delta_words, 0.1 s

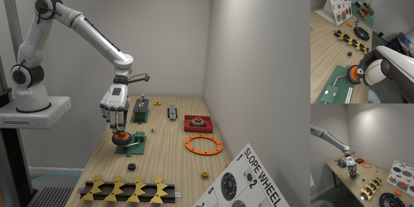R -144 471 905, 1 100 0, -19 0 -98, 19, tips 22 47 177, 34 87 178, 9 86 178, -14 61 79, -31 59 72. Base. Camera 1403, 0 36 93, 100 -1 0

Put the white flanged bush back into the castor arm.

R down 5 tipaway 0 close 15t501510498i499495499m500496499r499500500l501500500 B500500500
